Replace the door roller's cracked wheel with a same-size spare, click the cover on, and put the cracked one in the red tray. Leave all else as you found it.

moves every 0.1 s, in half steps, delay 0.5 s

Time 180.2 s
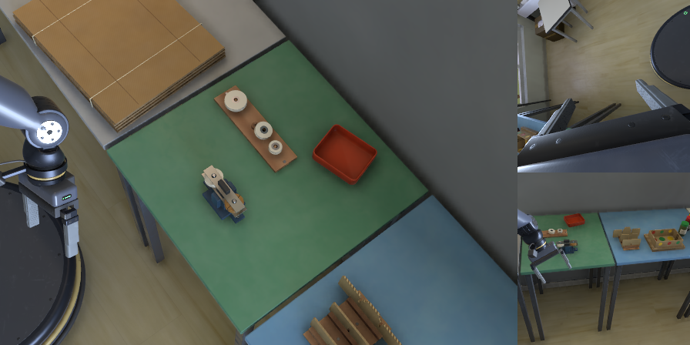C565 R426785349496582444428536559110e380667384

hold
B503497500
B511491500
R500500498 B521482500
B531473500
B539466500
B544462499
B546461499
B546461500
B543463500
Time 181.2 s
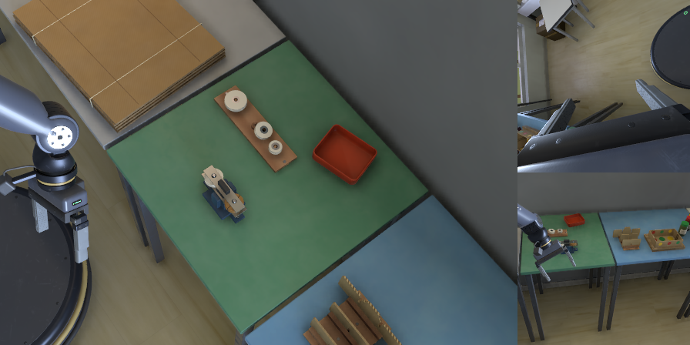C565 R432784345496582443428537559110e385667382

B537468500
B528475500
B518484500
B508493500
R498498502
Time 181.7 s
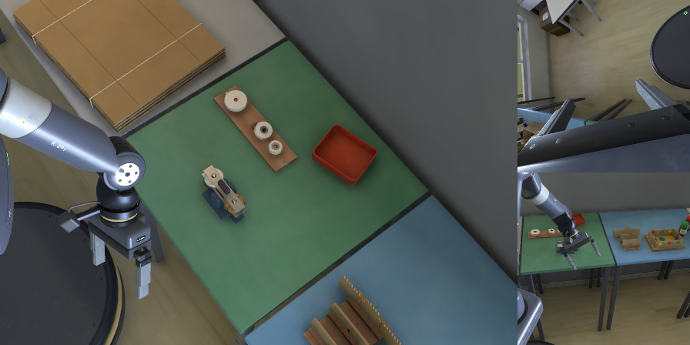C565 R460785330496582444428536559110e412667367

hold
hold
hold
hold
hold
